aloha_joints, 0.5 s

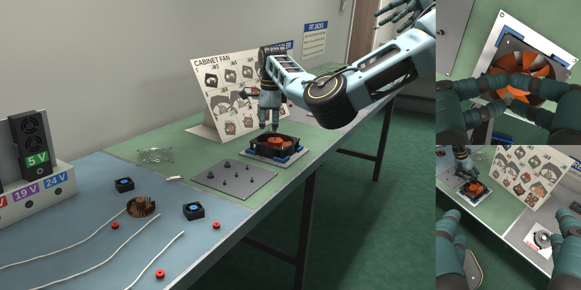R joints 49 75 -24 135 97 -62 89, 433 -146 387, 50 63 -60, 82 -57 9, 112, tips 19 -66 131, 19 66 131, -19 66 131, -19 -66 131. L joints 36 41 -33 89 -128 102 -20, 502 302 82, 0 -1 -100, 72 -70 0, 0, tips 19 7 108, 19 -7 108, -19 -10 109, -19 10 110. Torso joints 781. Base. Camera -218 1015 462, 74 -54 -39, -59 -81 0
[0.631, 0.724, -0.572, 1.561, -2.233, 1.772, -0.352, 0.00, 0.019, 0.007, 0.108, 0.019, -0.007, 0.108, -0.019, -0.010, 0.109, -0.019, 0.010, 0.110, 0.857, 1.312, -0.417, 2.362, 1.695, -1.085, 1.558, 1.00, 0.019, -0.066, 0.131, 0.019, 0.066, 0.131, -0.019, 0.066, 0.131, -0.019, -0.066, 0.131, 0.781, 0.000, 0.000, 0.000]

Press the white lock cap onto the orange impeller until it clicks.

[0.649, 0.661, -0.621, 1.494, -2.281, 1.720, -0.347, 0.00, 0.019, 0.006, 0.108, 0.019, -0.007, 0.107, -0.019, -0.007, 0.107, -0.019, 0.007, 0.108, 0.855, 1.313, -0.417, 2.361, 1.697, -1.083, 1.556, 1.00, 0.019, -0.066, 0.131, 0.019, 0.066, 0.131, -0.019, 0.066, 0.131, -0.019, -0.066, 0.131, 0.781, 0.000, 0.000, 0.000]
